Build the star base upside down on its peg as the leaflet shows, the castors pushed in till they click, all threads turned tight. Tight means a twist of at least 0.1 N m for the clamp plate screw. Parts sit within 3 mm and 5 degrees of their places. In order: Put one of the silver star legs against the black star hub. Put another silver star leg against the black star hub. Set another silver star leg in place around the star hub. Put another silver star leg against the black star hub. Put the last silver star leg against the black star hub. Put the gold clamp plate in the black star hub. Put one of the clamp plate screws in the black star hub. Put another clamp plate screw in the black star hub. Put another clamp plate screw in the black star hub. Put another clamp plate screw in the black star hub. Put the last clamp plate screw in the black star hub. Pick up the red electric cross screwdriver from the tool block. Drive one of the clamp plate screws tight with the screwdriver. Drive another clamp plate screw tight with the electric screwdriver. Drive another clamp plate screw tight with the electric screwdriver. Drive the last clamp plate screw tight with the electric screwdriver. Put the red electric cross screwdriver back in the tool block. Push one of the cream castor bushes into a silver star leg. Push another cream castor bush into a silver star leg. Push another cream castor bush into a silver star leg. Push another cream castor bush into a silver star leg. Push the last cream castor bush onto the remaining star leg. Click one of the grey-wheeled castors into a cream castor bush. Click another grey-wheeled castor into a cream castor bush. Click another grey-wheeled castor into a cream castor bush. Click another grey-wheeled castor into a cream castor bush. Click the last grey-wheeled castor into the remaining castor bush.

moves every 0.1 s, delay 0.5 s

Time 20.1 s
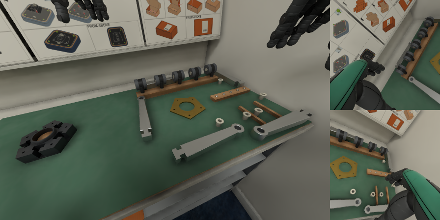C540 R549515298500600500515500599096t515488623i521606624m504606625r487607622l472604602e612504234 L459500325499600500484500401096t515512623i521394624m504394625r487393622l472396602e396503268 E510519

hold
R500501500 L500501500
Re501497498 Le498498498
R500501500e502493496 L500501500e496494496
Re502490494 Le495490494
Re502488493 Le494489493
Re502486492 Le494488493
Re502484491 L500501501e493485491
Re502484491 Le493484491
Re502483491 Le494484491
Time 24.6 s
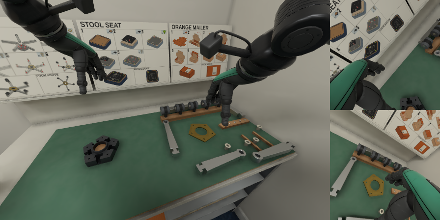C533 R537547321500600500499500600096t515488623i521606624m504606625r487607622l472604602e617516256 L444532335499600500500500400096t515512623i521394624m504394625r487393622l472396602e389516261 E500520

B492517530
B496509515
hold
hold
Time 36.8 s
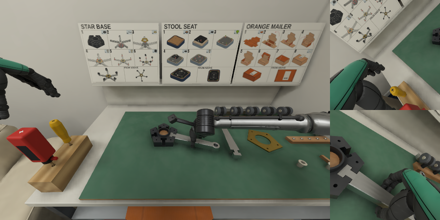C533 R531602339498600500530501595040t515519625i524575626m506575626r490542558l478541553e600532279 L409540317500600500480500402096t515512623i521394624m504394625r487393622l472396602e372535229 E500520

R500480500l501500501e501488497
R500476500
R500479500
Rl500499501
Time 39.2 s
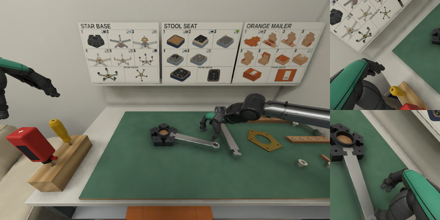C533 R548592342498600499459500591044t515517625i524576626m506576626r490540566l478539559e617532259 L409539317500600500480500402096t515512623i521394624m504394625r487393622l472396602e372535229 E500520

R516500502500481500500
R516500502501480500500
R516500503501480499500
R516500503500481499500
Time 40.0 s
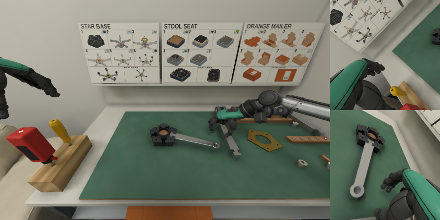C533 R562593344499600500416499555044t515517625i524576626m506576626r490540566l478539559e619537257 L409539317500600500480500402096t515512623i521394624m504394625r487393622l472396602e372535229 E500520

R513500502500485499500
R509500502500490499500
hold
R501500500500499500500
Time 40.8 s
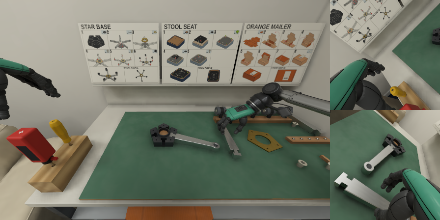C533 R574593347499600500401499510044t515517625i524576626m506576626r490540566l478539559e613539266 L409540317500600500480500402096t515512623i521394624m504394625r487393622l472396602e372536229 E500520

R500518499
R500515500
R500509500
hold
hold
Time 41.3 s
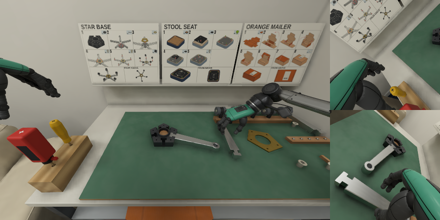C533 R574595347499600500400499510044t515517625i524576626m506576626r490540566l478539559e613540266 L409540317500600500480500402096t515512623i521394624m504394625r487393622l472396602e372536229 E500520

hold
hold
Rt500506500i500493500m500494500
hold
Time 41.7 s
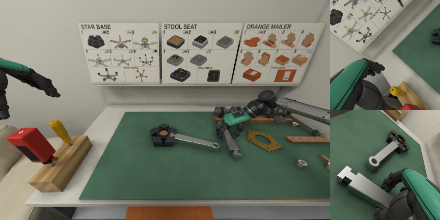C533 R574601346499600500400500510044t515517625i524576626m506576626r490540566l478539559e613542267 L409540317500600500480500402096t515512623i521394624m504394625r487393622l472396602e372536229 E500520

Ri500493500
Rt500505500i500493500m500494500
Rt500504500i500493500m500494500
Rt500505500i500492500m500494500
Rt500500499i500498499m500494500
Rt501508498i499493498m500496498r500500499
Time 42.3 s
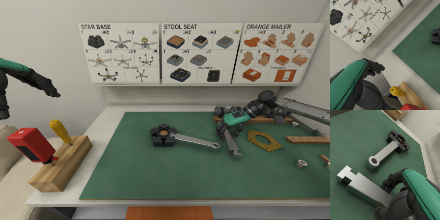C533 R574601347499600500400499510034t515522625i524570626m506571626r490540566l478539559e613542267 L409540317500600500480500402096t515512623i521394624m504394625r487393622l472396602e372536229 E500520

Rt501517496i498490497m500494497r500500497l501501498
Rt502525493i498487496m500492496
R500495499r500500497l501501497
R500487499i498486496m499490496r500500497l501500498
R500477500l500500498
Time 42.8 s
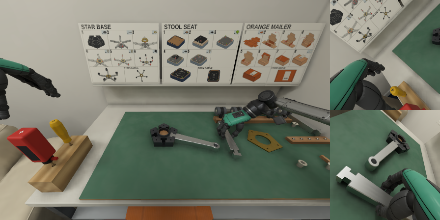C533 R574601347499600500400499510027t515524625i524566627m506566626r490540566l478539559e613542267 L409540317500600500480500402096t515512623i521394624m504394625r487393622l472396602e372536229 E500520

R500470500r500500497l500500498e500488500
R499474500
R499486500t503523493r500501497l500501498
hold
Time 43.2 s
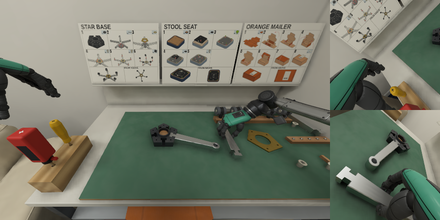C533 R574601346500600500401500510024t515526624i524565626m507565625r490540563l479540557e613542266 L409540317500600500480500402096t515512623i521394624m504394625r487393622l472396602e372535229 E500520

Rr500501497l500501498
hold
R494499503500501500500
R482499510500504500500r500501499l500501498
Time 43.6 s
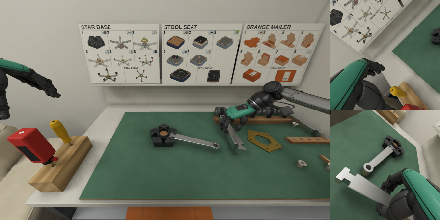C533 R574591347499600500400499510024t514525624i524565626m506565625r490540560l479540555e613538266 L409540317500600500480500402096t515512623i521394624m504394625r487393622l472396602e372536229 E500520

R470500517500508500500
R463500521500511500500
R460500523500511500500r500502499e483496518
R459500524500511500500e480494518
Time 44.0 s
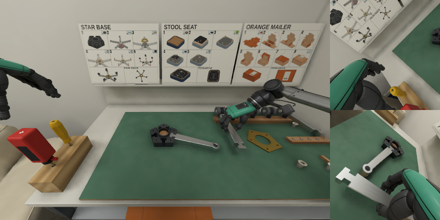C533 R574590347499600500400499510024t514526624i524565626m506565625r490541557l478541552e613538266 L409540317500600500480500402096t515512623i521394624m504394625r487393622l472396602e372536229 E500520

R459499524501512500500e479497519
R459499524501512500500e477497518
R459501523501512500500e474497520
R459500524501512500500e471496520
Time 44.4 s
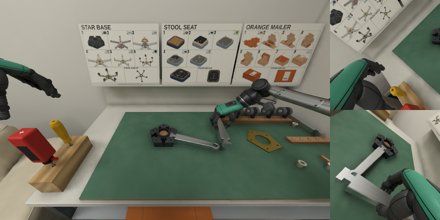C533 R562591353499600499402499520024t514526624i524565626m506565625r490542556l478542551e608538271 L409540317500600500480500402096t515512623i521394624m504394625r487393622l472396602e372536229 E500520

R459500524501512500500e469497518
R459499524501512500500e466498518
R462499522501511500500e466499515
R469500518501509500500e469500513
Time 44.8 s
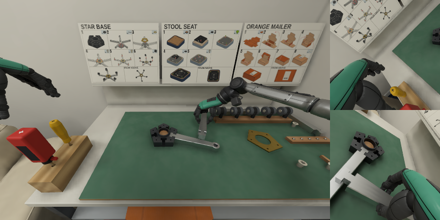C533 R545591363499600499407500537024t514526624i524565626m506565625r490543556l478542550e599537280 L409540317500600500480500402096t515512623i521394624m504394625r487393622l472396602e372535229 E500520

R479499512501506501500e479499507
R491499505
hold
hold
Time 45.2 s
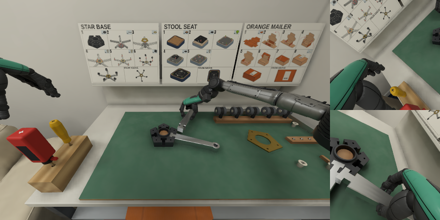C533 R527591374499600499415499552024t514526624i524565626m506565625r490543556l478542550e585536288 L409540317500600500480500402096t515512623i521394624m504394625r487393622l472396602e372535229 E500520

hold
R500501500
R499503500
R499505499t504523493
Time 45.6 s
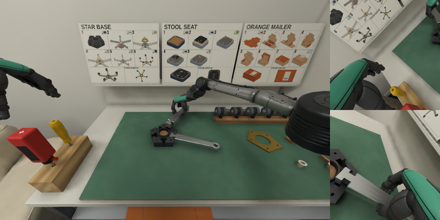C533 R517592379498600500420499560024t514526624i524565626m506565625r490543556l478542550e575536292 L409540317500600500480500402096t515512623i521394624m504394625r487393622l472396602e372536229 E500520

R500505499
R501506500
R500506500
R500508500
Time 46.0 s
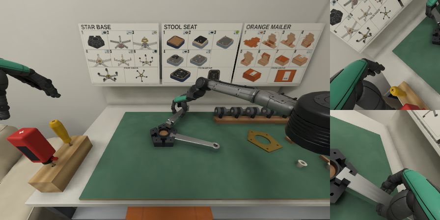C533 R517592379498600500420498560024t514526624i524565626m506565625r490543556l478542550e575536292 L409540317500600500480500402096t515512623i521394624m504394625r487393622l472396602e372536229 E500520

R500509499
R500511499
R500511500
R500507500
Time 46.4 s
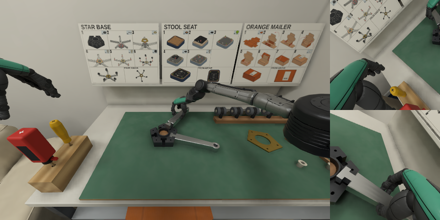C533 R517595379498600500420498560024t515526624i524565626m506565625r490543556l478542550e575537292 L409540317500600500480500402096t515512623i521394624m504394625r487393622l472396602e372536229 E500520

hold
hold
hold
R500500499t502512497i499493498m500495498
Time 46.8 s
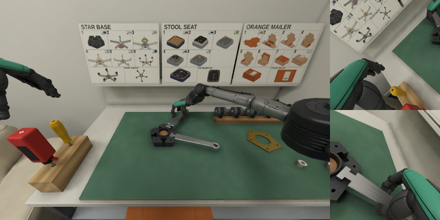C533 R517599379498600500420498560024t515526624i524565626m506565625r490543556l478542550e575540292 L409540317500600500480500402096t515512623i521394624m504394625r487393622l472396602e372536229 E500520

Rt499500500i500499500m500499500
Rt500499500i500501500m500501500
Rt500498500i500502500m500502500
Rt501498500i500502500m500502500
Rt501498500i500503500m500503500
Rt500493500i500510499m500508500r500498504l500498503
Rt500494500m500509500l500499503
Rt500496500r500498507l501498506
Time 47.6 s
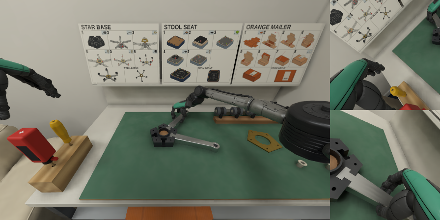C533 R517601379498600500420498560028t514524625i524566626m506566626r490543556l478542550e575541292 L409540317500600500480500402096t515512623i521394624m504394625r487393622l472396602e372536229 E500520

Ri500502500m500503500r500500504l501499503
Rr500500503l501498503
Rr500500502l501499503
R500495500
R500487500r500500502
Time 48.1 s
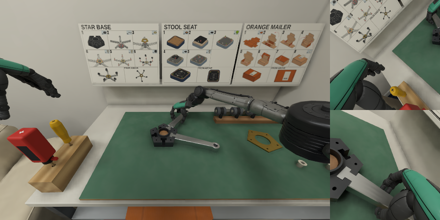C533 R517601379498600500420498560041t515518625i524575626m506574626r490542558l478541553e575541292 L409540317500600500480500402096t515512623i521394624m504394625r487393622l472396602e372536229 E500520

R500480500r500500502l500500501
R500475500l500500501
R500479500r500499501
R500490499e500492500
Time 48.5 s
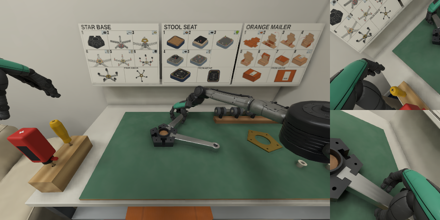C533 R517601379498600500420498560045t515517625i524577626m506577626r490541563l479539557e575541292 L409540317500600500480500402096t515512623i521394624m504394625r487393622l472396602e372536229 E500520

hold
hold
hold
R500484500t500503500i499498500m500498500
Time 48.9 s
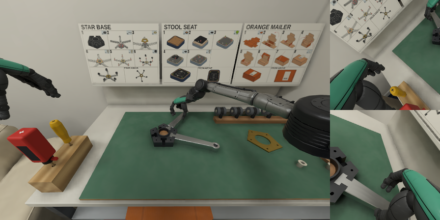C533 R517592379498600500420498560045t515517625i524577626m506577626r490541565l479539559e575538292 L409540317500600500480500402096t515512623i521394624m504394625r487393622l472396602e372536229 E500520

R500469500t500509499i499495499m500495499r500500499l500501499
R500463500t500503500i500498500m500498500r499500500l500501500
R500468500i500499500
R500481500t500497500r500500501l500500501
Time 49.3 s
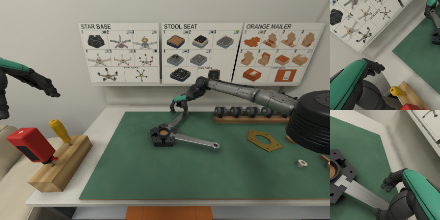C533 R517591379498600500420498560045t515517625i524577626m506577626r490540566l479539559e575535291 L409540317500600500480500402096t515512623i521394624m504394625r487393622l472396602e372535229 E500520

R500494500
hold
hold
hold
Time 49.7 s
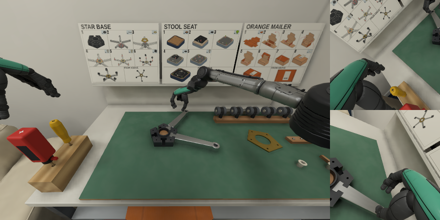C533 R517579379498600500420498560036t515522624i524574625m506573625r490540565l479539559e575532291 L409540317500600500480500402096t515512623i521394624m504394625r487393622l472396602e372535229 E500520

B501493500
B503480500
B505467500
B507456500
B509447500
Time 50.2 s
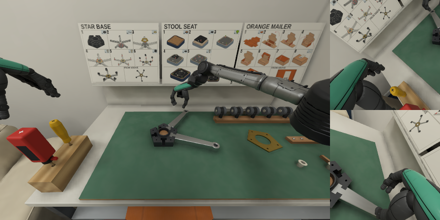C533 R517576379498600500420498560039t515520624i523574625m506574626r490540566l479539560e575530291 L409540317500600500480500402096t515512623i521394624m504394625r487393622l472396602e372535229 E500520

B510442500
B509441500
B509442500
B508448500
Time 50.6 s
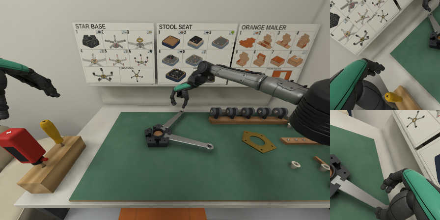C533 R517576379498600500420499560039t515520624i523574625m506574626r490540566l479539560e573530291 L409540317501600500480500402096t515512623i521394624m504394625r487393622l472396602e370536228 E500520

B507457500
B505468500
B503481500
hold
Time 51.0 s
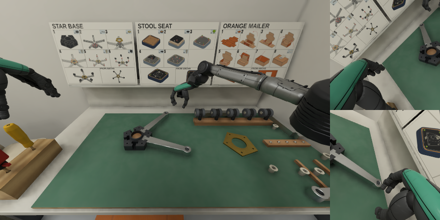C533 R517576379498600500420498560039t515520624i523574625m506574626r490540566l479539560e571530290 L409540317500600500480500402096t515512623i521394624m504394625r487393622l472396602e368535228 E500520

hold
hold
hold
hold
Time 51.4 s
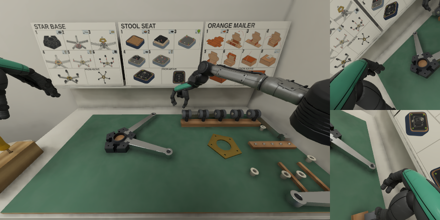C533 R517576379497600500420498560039t515520624i523574625m506574626r490540566l479539560e573530291 L409539317500600500480500402096t515512623i521394624m504394625r487393622l472396602e370535228 E500520

hold
hold
hold
R510500499500506500500
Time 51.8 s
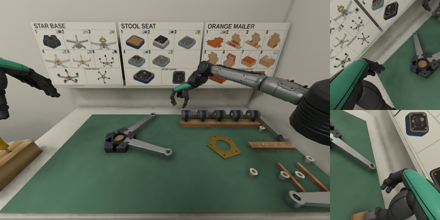C533 R517576379498600500420498560039t515520624i523574625m506574626r490540566l479539560e575530291 L409540317501600500480500402096t515512623i521394624m504394625r487393622l472396602e372536229 E500520

R521500498501512500500
R530500496501516501500
R532500495501518501500
R532501496501519500500e525486484
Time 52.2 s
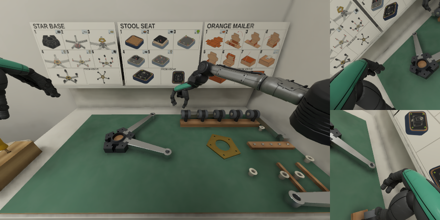C533 R517576379498600500420498560039t515520624i523574625m506574626r490540566l479539560e575530291 L409540317500600500480500402096t515512623i521394624m504394625r487393622l472396602e372535229 E500520

R532500497501519500500e520484485
R532500496501519500500
R533500496501519500500
R533501496501519500500
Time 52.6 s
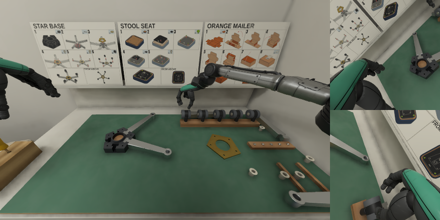C533 R526577378497600502432497574039t515520624i523574625m506574626r490540566l479539560e583527288 L409540317500600500480500402096t515512623i521394624m504394625r487393622l472396602e372535229 E500520

R532501497501519500500
R532500497501519500500
R532500496501519500500e513501490
R532500496501519500500e514507491
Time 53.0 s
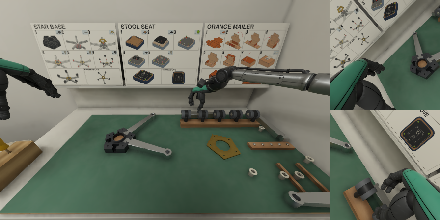C533 R541577377498600504456495590039t515520624i523574625m506574626r490540566l479539560e593522281 L409540317500600500480500402096t515512623i521394624m504394625r487393622l472396602e372536229 E500520

R533501497501519500500e512505491
R533500497501519500500
R532500496501519499500
R532501496501519499500e507506496
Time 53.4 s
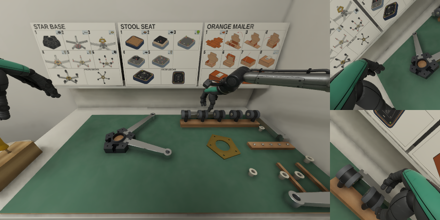C533 R555577376499600507483493598039t515520624i523574625m506574626r490540566l479539560e599518275 L409540317500600500480500402096t515512623i521394624m504394625r487393622l472396602e372536229 E500520

R532500497501519499500e507506495
R532501496500519499500e504503497
R532500496501519499500
R532501496501519499500
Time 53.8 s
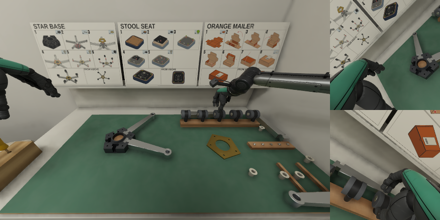C533 R569578375500600508512492599039t515520624i523574625m506574626r490540566l479539560e605520271 L409540317500600500480500402096t515512623i521394624m504394625r487393622l472396602e372535229 E500520

R532500497501519499500
R532501497500519499500
R532501497500519498500
R532500497501519498500
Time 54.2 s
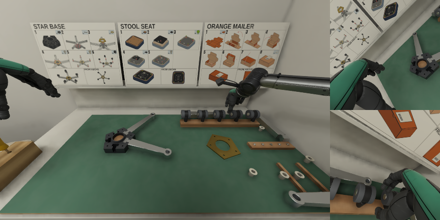C533 R583578373504600509539490591039t515520624i523574625m506574626r490540566l479539560e607522269 L409540317500600500480500402096t515512623i521394624m504394625r487393622l472396602e372535229 E500520

R532500497501519499500
R532501497501519499500
R532501497500519498500
R532500497500519498500
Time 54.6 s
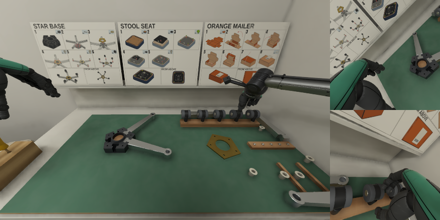C533 R597578372507599509564489576039t515520624i523574625m506574626r490540566l479539560e608522268 L409540317500600500480500402096t515512623i521394624m504394625r487393622l472396602e372535229 E500520

R531500497500519498500
R532500497501519498500
R531501497501519498500
R532503497500519499500
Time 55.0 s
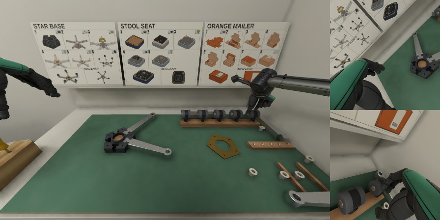C533 R612579371511599508582487555039t515520624i523574625m506574626r490540566l479539560e607524270 L409540317500600500480500402096t515512623i521394624m504394625r487393622l472396602e372535229 E500520

R531506497500518499500
R527516498500515498500
R521526498500512498500
R511530499500507499500
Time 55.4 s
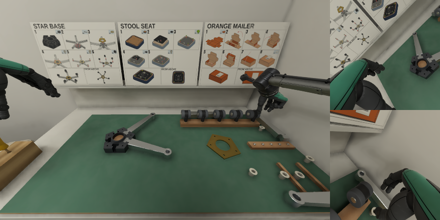C533 R626579369515599504594485529039t515520624i523574625m506574626r490540566l479539560e604526274 L409540317500600500480500402096t515512623i521394624m504394625r487393622l472396602e372535229 E500520

R504527499
R501516500
hold
hold
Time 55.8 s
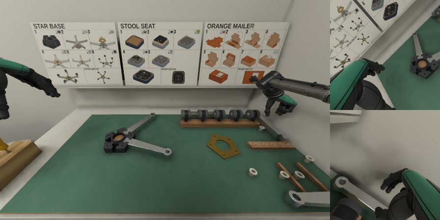C533 R638584368517599500598483505039t515520624i523574625m506574626r490540566l479539560e597531281 L409540317500600500480500402096t515512623i521394624m504394625r487393622l472396602e372535229 E500520

hold
hold
hold
hold
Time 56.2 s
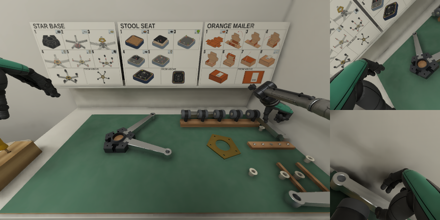C533 R640593368517599500599483501039t515520624i523574625m506574626r490540566l479539560e594538283 L409540317500600500480500402096t515512623i521394624m504394625r487393622l472396602e372535229 E500520

R501499499
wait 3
R500508501501500500500
R501517501
R501519500
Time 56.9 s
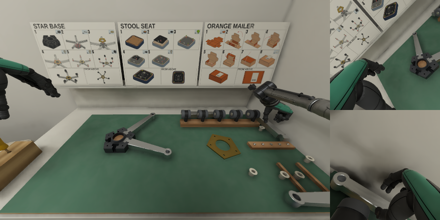C533 R640593368517599500599483501039t515520624i523574625m506574626r490540566l479539560e594538283 L409540317500600500480500402096t515512623i521394624m504394625r487393622l472396602e372535229 E500520

R501515500
R500509500
hold
hold
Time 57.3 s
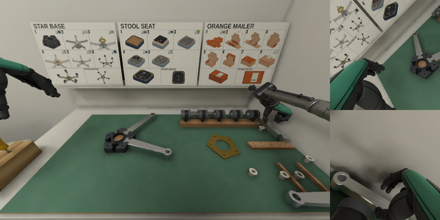C533 R641595368517599501599483501039t515520624i523574625m506574626r490540566l479539560e594539284 L409540317500600500480500402096t515512623i521394624m504394625r487393622l472396602e372536229 E500520

Rt500503500i500497500m500497500
Rt500505500i500495500m500495500
Ri500495500m500495500
Rt500504500i500495500m500494500
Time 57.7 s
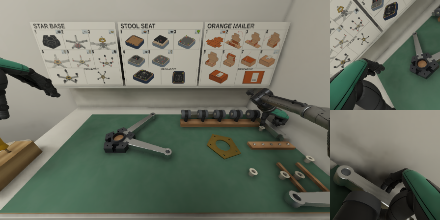C533 R641601368517599501599483501039t515520624i523574625m506574626r490540566l479539560e593542284 L409540317500600500480500402096t515512623i521394624m504394625r487393622l472396602e372536229 E500520

Rt500500501i500495500m500494500
Rt500498500i500495500m500494500
Rt500501500i500499500m500498499
Rt501510498i500497499m500496498r500500499l500500499
Rt501519496i499494498m500493497r500500497l500500497
Rt502523493i499490497m499490496l501500497
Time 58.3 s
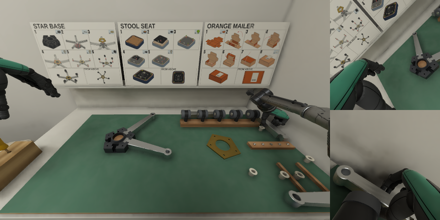C533 R641601368517599501599483501030t515524624i523569625m506568626r490540566l479539560e593542284 L409540317500600500480500402096t515512623i521394624m504394625r487393622l472396602e372535229 E500520

R500498500m499489496r500500497
R500491500t502522494i499489497m499488496r500500497l501501498
R500481500t502521494m500488495r500500497l501500498e502487499
R500473499r500500497l500500498
